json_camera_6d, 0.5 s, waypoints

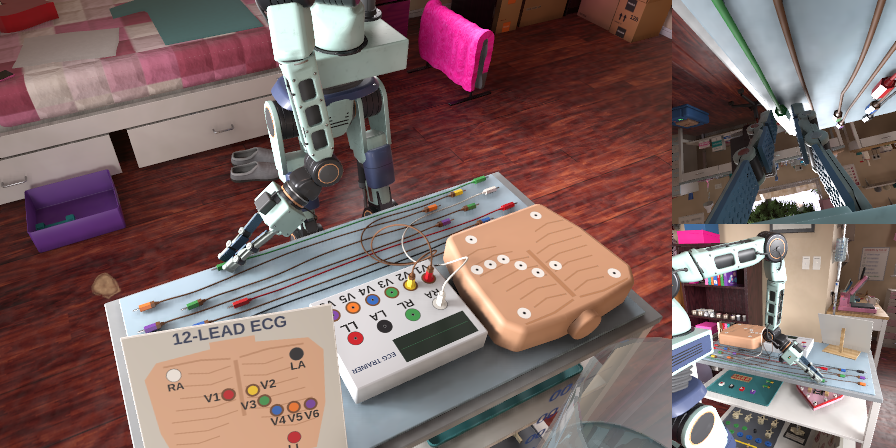R -224 73 1125, -71 68 18, 43 62 -66, 21. Base. Camera 860, 0 -72 -69
{"arm": {"position": [-0.224, 0.073, 1.125], "rotation": [0.558, 0.387, 0.734, 0.433, 0.619, -0.655], "gripper": 0.021}, "base": [0.000, 0.000, 0.000]}

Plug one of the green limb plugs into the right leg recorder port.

{"arm": {"position": [-0.224, 0.074, 1.125], "rotation": [0.559, 0.386, 0.734, 0.433, 0.619, -0.655], "gripper": 0.000}, "base": [0.000, 0.000, 0.000]}
